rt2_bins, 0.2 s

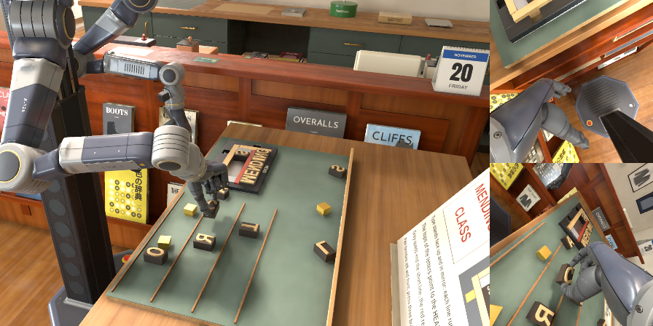R 435 -214 73, 26 5 -96, -8 100 3, 23, tips 15 20 124, 15 72 125, 7 44 66, -9 40 58, -21 40 53. L 163 126 -9, -52 -22 -82, -84 -4 54, 96, tips 15 12 123, 21 -106 124, 4 -106 125, -13 -107 122, -28 -104 102. Base. Camera 707 -953 645, -22 83 -51, 96 27 3

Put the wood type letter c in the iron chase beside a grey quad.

0 126 151 134 128 128 171 234 128 128 128 128 128 128 128 128 128 128 128 128 128 128 128 128 128 128 128 128 128 0 128 128 128 128 128 128 128 128 128 128 128 128 128 128 128 128 128 128
